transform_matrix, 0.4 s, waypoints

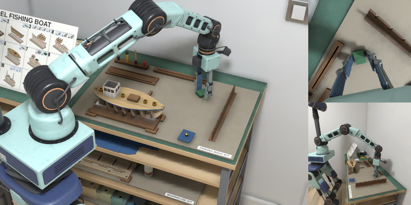R 660 -123 833, 0 0 -100, -37 -93 0, 50. Camera -630 -931 2017, 60 49 -64, 64 -77 0
matrix: 0.927 -0.374 -0.001 0.660 -0.374 -0.927 0.005 -0.123 -0.003 -0.004 -1.000 0.833; gripper: 0.050

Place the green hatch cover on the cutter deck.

matrix: 0.927 -0.375 0.001 0.660 -0.375 -0.927 -0.008 -0.122 0.004 0.007 -1.000 0.833; gripper: 0.009
